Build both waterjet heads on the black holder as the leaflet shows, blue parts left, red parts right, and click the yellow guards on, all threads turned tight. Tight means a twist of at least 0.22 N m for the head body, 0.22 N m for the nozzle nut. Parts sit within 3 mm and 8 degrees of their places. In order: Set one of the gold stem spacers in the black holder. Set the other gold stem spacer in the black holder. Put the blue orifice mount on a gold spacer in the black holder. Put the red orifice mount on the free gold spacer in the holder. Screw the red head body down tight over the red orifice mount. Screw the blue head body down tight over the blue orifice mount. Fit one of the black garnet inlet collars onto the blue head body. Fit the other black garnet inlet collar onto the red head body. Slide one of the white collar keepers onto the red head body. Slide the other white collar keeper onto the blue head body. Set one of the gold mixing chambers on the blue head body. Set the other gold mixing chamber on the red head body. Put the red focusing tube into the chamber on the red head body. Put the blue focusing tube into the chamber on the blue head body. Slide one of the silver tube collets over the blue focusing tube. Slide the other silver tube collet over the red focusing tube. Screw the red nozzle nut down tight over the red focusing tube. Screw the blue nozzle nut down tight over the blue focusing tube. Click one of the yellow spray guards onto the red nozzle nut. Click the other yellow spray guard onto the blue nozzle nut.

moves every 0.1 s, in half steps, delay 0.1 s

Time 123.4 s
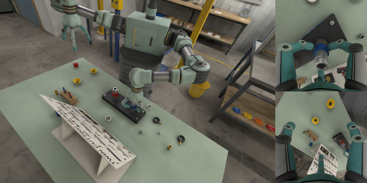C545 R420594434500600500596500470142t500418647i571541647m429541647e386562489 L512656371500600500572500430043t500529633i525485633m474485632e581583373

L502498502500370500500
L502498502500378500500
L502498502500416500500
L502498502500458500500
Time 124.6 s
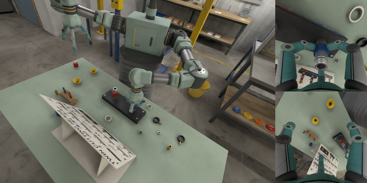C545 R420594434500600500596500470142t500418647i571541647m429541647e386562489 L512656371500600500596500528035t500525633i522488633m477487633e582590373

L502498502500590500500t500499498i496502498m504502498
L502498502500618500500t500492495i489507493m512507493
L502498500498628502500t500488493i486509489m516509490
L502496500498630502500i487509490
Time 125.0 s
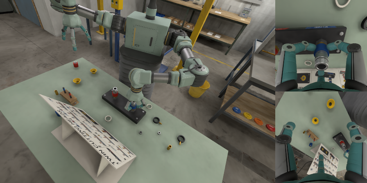C545 R420594434500600500596500470142t500418647i571541647m429541647e386562489 L512657371500600500597500474032t500525632i519488632m479488632e581587373

L502496500500630502500t500487493i485510489m515510490
L502496502500630500500t500486493i483511488m517511489
L502496502500630500500t500484492i481512486m519512487
L500496502498630500500t500483491i480513485m520513486
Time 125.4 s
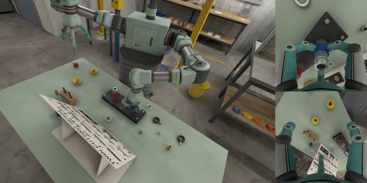C545 R420594434500600500596500470142t500418647i571541647m429541647e386562489 L512657371500600500556500417032t500524632i519488632m479487632e581582373

L500496502500628500500m520513485
L500496502500630502500i480513484
L502496502500630502500
L500496502500630502500
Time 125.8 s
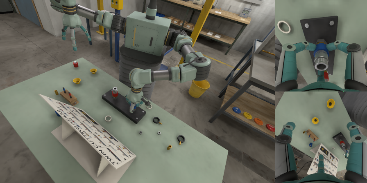C545 R420594433500600500596500470142t500418647i571541647m429541647e386562489 L512657370500600500469500405031t500524632i520489632m480487632e579577373

L500496502498630500500
L501496504498630500500m519514485e484472502
L501496504498630500500
L501496504500630500500
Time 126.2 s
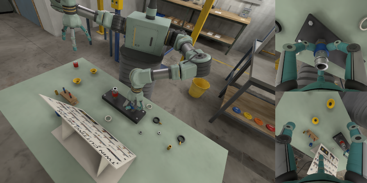C545 R420594433500600500596500470142t500418647i571541647m429541647e386562489 L512657370500600500409500458031t500524633i520489632m480487632e578573374

L501498504500630500500
L503496504500630500500
L503496504498630500500t500484490m519515485
L503498504498630500500
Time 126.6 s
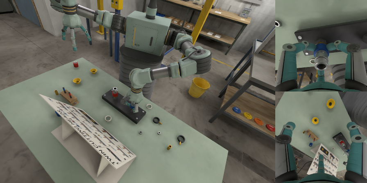C545 R420595434500600500596500470142t500418647i571541647m429541647e386562489 L512657370500600500407500537031t500524633i520489632m480487632e576569374

L503498504500630500500
L503496504500630500500
L503496504500628500500
L503498504498628502500
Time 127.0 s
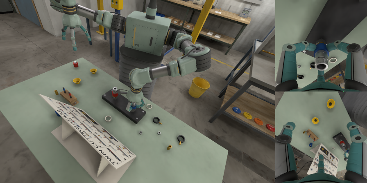C545 R420594434500600500596500470142t500418647i571541647m429541647e386562489 L511657370500600500463500593031t500524633i519488632m479487632e575566375

L503498504498630502500i481514484m519516484
L503496504498630502500
L503498504500630500500
L503498504500630500500
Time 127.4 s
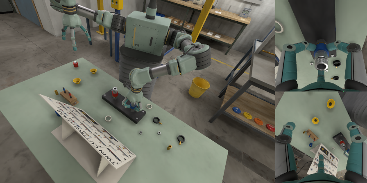C545 R420594434500600500596500470142t500418647i571541647m429541647e386562489 L511657370500600500541500591031t500524632i519488632m479488632e574564375

L504498501500622500500
L504496501500584502500
L504496501500542502500
hold
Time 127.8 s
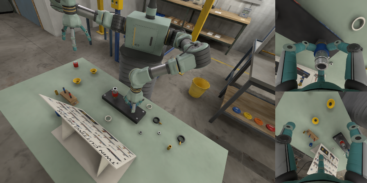C545 R420594434500600500596500470142t500418647i571541647m429541647e386562489 L511657371500600500588499547031t500524633i519488632m479488632e573563376

Lt500487493i486512489m514513489
hold
Lt500489494i488510491m513510491
L504498501500496500500t500496498i495504497m505504497
Lt500501500i500499500m499500500
L504498501500494502500t500502500i502499500m498499500
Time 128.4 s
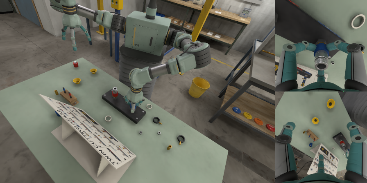C545 R420594434500600500596500470142t500418647i571541647m429541647e386562489 L511657371500600500589500545032t500524633i519489632m479488632e573563376

L504498501500486502500t500504500i503498500m497499500
L502498502500452500500t500504500i503498500m497498500
L502498502500416500500i503498500m497499500
L500496502500390500500
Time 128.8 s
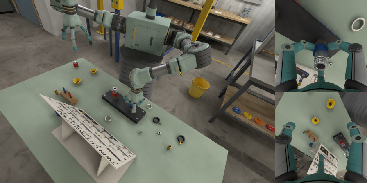C545 R420594434500600500596500470142t500418647i571541647m429541647e386562489 L512657371500600500584500555039t500528633i523487633m476486632e573563375

L502496502500380500500i502499500m499500500
L502498502500378500500
L502498502500378500500
L502498502500378500500e500510498
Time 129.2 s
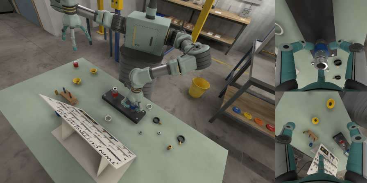C545 R420594434500600500596500470142t500418647i571541647m429541647e386562489 L512657370500600500536500593043t500530633i525485633m474485633e574565375

L502498502500378500500
L502498502500378500500
L502498502500380500500
L502498502500380500500
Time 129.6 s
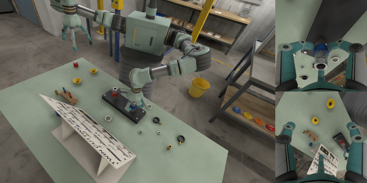C545 R420594434500600500596500470142t500418647i571541647m429541647e386562489 L511657370500600500453500588043t500530633i525485633m474485633e575566375

L502498502500378500500
L502498502500378500500
L502496502500378500500
L502498502500378500500
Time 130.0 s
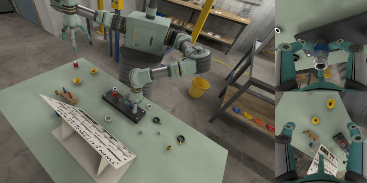C545 R420594434500600500596500470142t500418647i571541647m429541647e386562489 L511657370500600500405500532043t500530633i525485633m474485633e576569374

L502498502500378500500
L504498501500378500500
L502498502500380500500
L502498502500380500500
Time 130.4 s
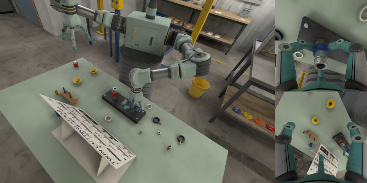C545 R420594434500600500596500470142t500418647i571541647m429541647e386562489 L511657370500600500406500466043t500530633i525485633m474485633e578572374

L502496502500378500500
L502498502500378500500
L502498502500378500500e506516499
L502498502500380500500
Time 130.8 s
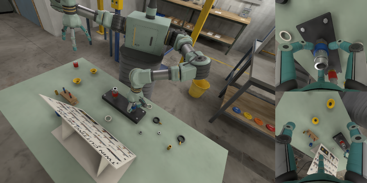C545 R420594434500600500596500470142t500418647i571541647m429541647e386562489 L512657370500600500464500407043t500530633i525485633m474485633e579576373

L502498502500386500500
L502498502500420500500
hold
hold
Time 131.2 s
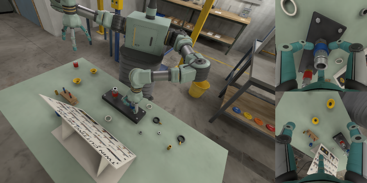C545 R420594434500600500596500470142t500418647i571541647m429541647e386562489 L511657370500600500531500405043t500530633i525485633m474485633e580579373

hold
hold
L502496502500502500500t500494500i496503500m504502500
L502496502500504500500
L502496502500506500500t500494500i496503500m504502500
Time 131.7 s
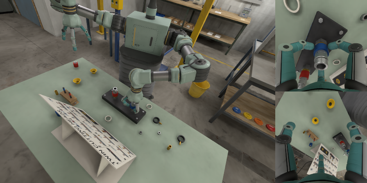C545 R420594434500600500596500470142t500418647i571541647m429541647e386562489 L512657370500600500535500406039t500527633i524486633m476486633e580579373

L502498502500514502500t500499500i495503500m504502500
L502498502500548502500t500499498i496502498m504502498
L502498502500588500500t500493495i488507492m512507493
L502498502498616500500t500486491i481511485m519511486
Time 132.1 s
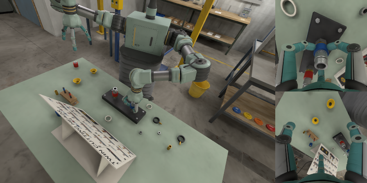C545 R420594434500600500596500470142t500418647i571541647m429541647e386562489 L512657370500600500517500402034t500525632i521488633m478488633e580579373

L502498502498624500500t500485491i480512484m521511484
L502496502500626502500
L502496502500626500500i481512485m520511485
L502496502500626500500
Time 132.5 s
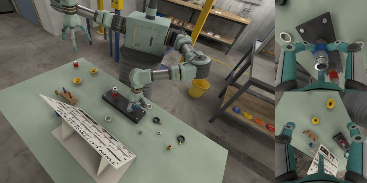C545 R420594434500600500596500470142t500418647i571541647m429541647e386562489 L512657370500600500444500417032t500524632i520488632m479488632e579575374

L502496502498626500500
L502496502500626500500
L503496504500626500500
L501496504500626500500
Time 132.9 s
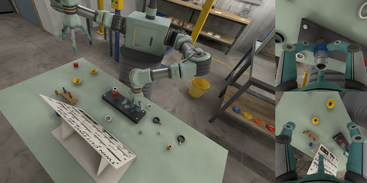C545 R420594434500600500596500470142t500418647i571541647m429541647e386562489 L512657370500600500404500472032t500524632i520488632m479489632e577572374

L501496504500620500500i483514486m522510485
L503496504500584500500
L503496504500542500500
hold
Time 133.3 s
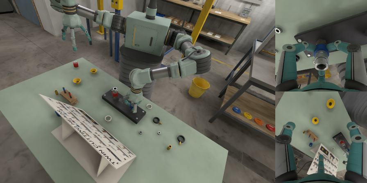C545 R420594433500600500596500470142t500418647i571541647m429541647e386562489 L512657370500600500410500543032t500524632i518487632m478490632e576569374

Lt500485491i484515486m522509485
hold
L503496504500508500500
L503496504500536500500
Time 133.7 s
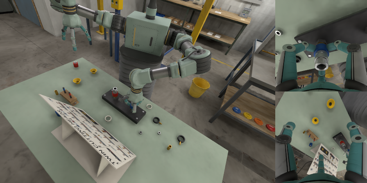C545 R420594434500600500596500470142t500418647i571541647m429541647e386562489 L512657370500600500411500545032t500524632i518487632m478490632e576569374

L503496504500570500500i484516486m523508485
L503496504498594500500
L503496506498598500500
L503496504498570500500i486520486m524506485
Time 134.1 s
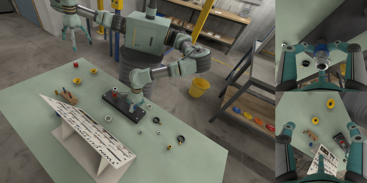C545 R420594434500600500596500470142t500418647i571541647m429541647e386562489 L512657370500600500437500578032t500524632i517484632m478492632e576568374

L501496504500536500500i487523485m524503486
Li488525484m524500486
Li489526484
hold
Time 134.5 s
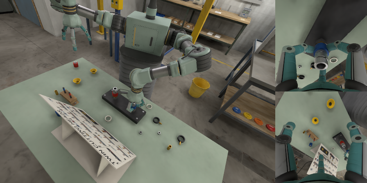C545 R420594433500600500596500471142t500418647i571541647m429541647e386562489 L512657370500600500455500589032t500524632i516482632m478495631e575567375

Lt500488493i489521488m519502489
Lt500496498i496506497m507500497
Lt500501500i501500500m499500500
Lt500502500i502499500m498499500
L500494502t500504500i504499500m497498500
L502472502t500505500i504499500m497498500
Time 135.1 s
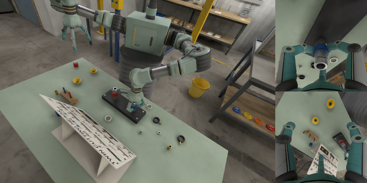C545 R420594434500600500596500470142t500418647i571541647m429541647e386562489 L512657370500600500456500590033t500525632i516481632m476495632e575567375

L504446501t500506500i508499500m495493500
L504424501i508502500m497492500
L506420499500498500500i506503500m499493500
L519420491500490500500i504504500
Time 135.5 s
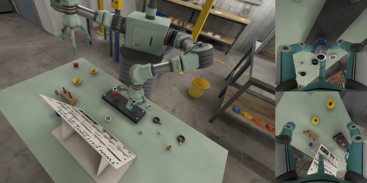C545 R420594434500600500596500470142t500418647i571541647m429541647e386562489 L512649371500600500456500590046t500531632i524480632m472488632e576562376

L539430480500478500500m501498501
L570462465500466500500e558476509
L590500454502458500500
L603524448502454500500
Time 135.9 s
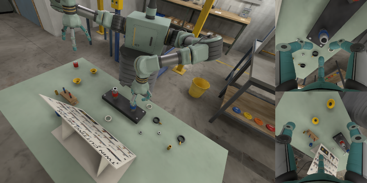C545 R420595434500600500596500470142t500418647i571541647m429541647e386562489 L517637367500600500446500584048t500532632i527484632m472484633e584554378

L607532445500454500500
L607532445500454500500
L605532446500454500500
L605530444500454500500
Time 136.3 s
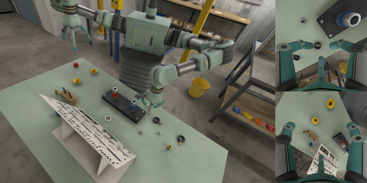C545 R420594433500600500596500471142t500418647i571541647m429541647e386562489 L536642357500600500425499566048t500532632i527484632m472484633e599558379

L605532446500454498500
L605532446500454498500
L605532446498454498500
L605530444498454500500
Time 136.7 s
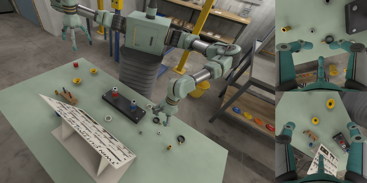C545 R420594434500600500596500470142t500418647i571541647m429541647e386562489 L555649347500600501409500541048t500532632i527484632m472484633e611563381

L605530444498454500500
L605534446500454500500e534544509
L599540448500454500500e525546506
L575554462500462500500e512550500
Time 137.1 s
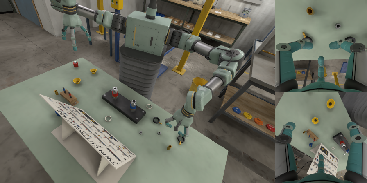C545 R420594434500600500596500470142t500418647i571541647m429541647e386562489 L571654337500600500401500517048t500532632i527484632m473484633e619569384

L547560477498474498500
L521546491498486498500
hold
L500502502
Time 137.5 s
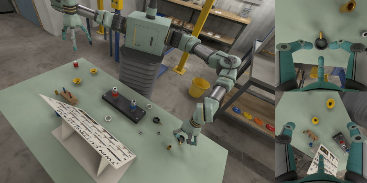C545 R420594433500600500596500470142t500418647i571541647m429541647e386562489 L584664331500600500400500495048t500532632i527484632m473484633e621577384

hold
hold
hold
hold
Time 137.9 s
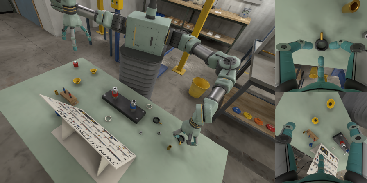C545 R420594434500600500596500470142t500418647i571541647m429541647e386562489 L584666331500600500400500493048t500532632i527484632m473484633e621578384

L498496502
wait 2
L498498502
hold
L500498502
hold
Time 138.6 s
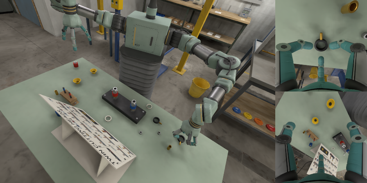C545 R420594434500600500596500470142t500418647i571541647m429541647e386562489 L584666331500600500400500493048t500532632i527484632m473484633e621578384

L502506502
L502522500
L500534500
L500536502
L500526502
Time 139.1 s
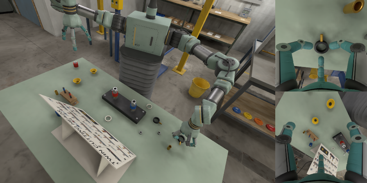C545 R420594434500600500596500470142t500418647i571541647m429541647e386562489 L584668330500600500400500493048t500532632i527484632m473484633e620580384

hold
hold
hold
Li500500501
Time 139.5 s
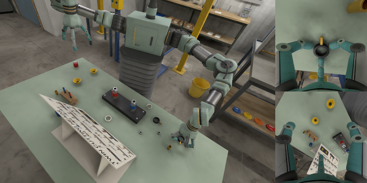C545 R420594434500600500596500470142t500418647i571541647m429541647e386562489 L584672330500600500400500493048t500532632i527484632m473484632e620582383

hold
Lt500496501i496503501m504502501
hold
Lt500496500i496503500m504502500
Lt500495500i496502500m504503500
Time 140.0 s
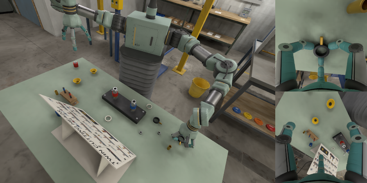C545 R420594434500600500596500470142t500418647i571541647m429541647e386562489 L584672330500600500400500493041t500529633i524486633m476486632e620582383

Lt500494500i496502500m504503500
Lt500499499i498501499m501501499
Lt500496498i494504497m506504497
Lt500494496i490506494m510506494
L502490502t500492496i489506494m511506494
L502470502m510506495
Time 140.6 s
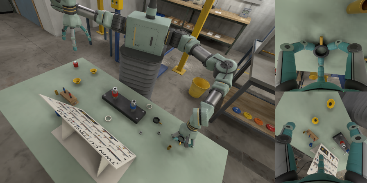C545 R420594434500600500596500470142t500418647i571541647m429541647e386562489 L584672330500600500400500493036t500526632i522487632m477487632e620582383

L502452502i490506495
L501442504
L501452504
hold
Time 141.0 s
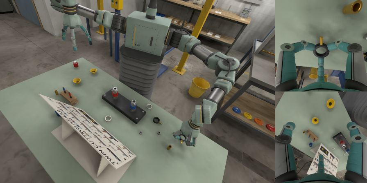C545 R420594433500600500596500470142t500418647i571541647m429541647e386562489 L584666330500600500400500493036t500526632i522487632m477487631e621578384

L500488502
L500496502502500500500
hold
hold
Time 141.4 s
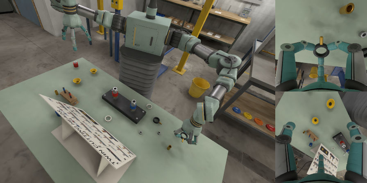C545 R420594434500600500596500470142t500418647i571541647m429541647e386562489 L584663330500600500400500493036t500526632i522487632m477487631e621576384

hold
L472488518500520500500
L443476535498540500500
L412464550498560500500
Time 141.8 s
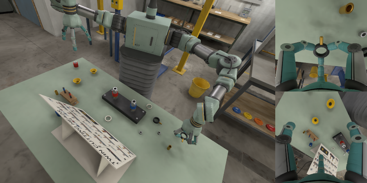C545 R420594433500600500596500470142t500418647i571541647m429541647e386562489 L583662331500600501400500496036t500526632i522487632m477487631e621576384

L398458558500568500500
L390456563500574500500
L388456564500576500500
L390456563500578502500
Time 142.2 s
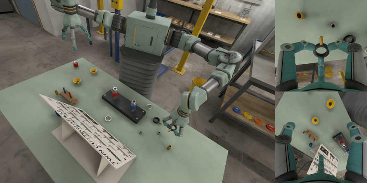C545 R420594434500600500596500470142t500418647i571541647m429541647e386562489 L566656340500600500407500536036t500526632i522487632m477487631e616570383

L390456563502576502500
L391456565500576500500
L389454565500576500500
L390456563500576500500
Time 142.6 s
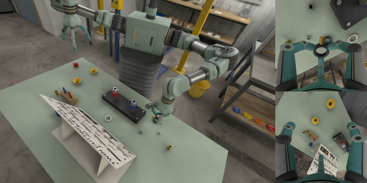C545 R420594434500600500596500470142t500418647i571541647m429541647e386562489 L545648352500600500434500575036t500526632i522487632m477487631e606564379

L390456563500576502500e407464490
L390456563500576502500
L394462561500574500500
L415490551500564500500
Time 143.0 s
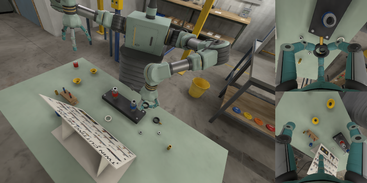C545 R420594434500600500596500470142t500418647i571541647m429541647e386562489 L527642362500600500471500596036t500526632i522487632m477487631e590557378

L441518535500550500500
L470524519502530502500
hold
L502500502500502502500
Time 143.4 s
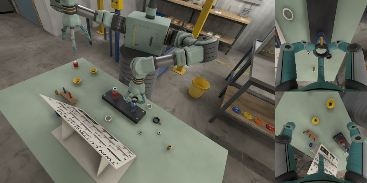C545 R420595434500600500596500470142t500418647i571541647m429541647e386562489 L512641370501600500511500599036t500526632i522487632m477487631e577557377

L505498503
hold
hold
hold
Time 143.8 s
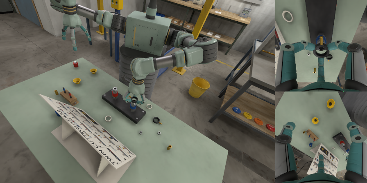C545 R420594434500600500596500470142t500418647i571541647m429541647e386562489 L512642370500600500512500599036t500526632i522487632m477487631e578557377

hold
L504498499
hold
hold
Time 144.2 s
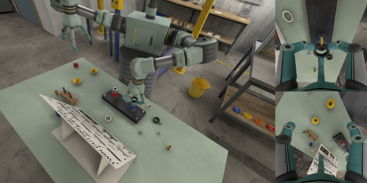C545 R420594434500600500596500470142t500418647i571541647m429541647e386562489 L512642370500600500512500599036t500526632i522487632m477487631e578557377

L504498501
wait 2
L502512502
L502524502
L502528502
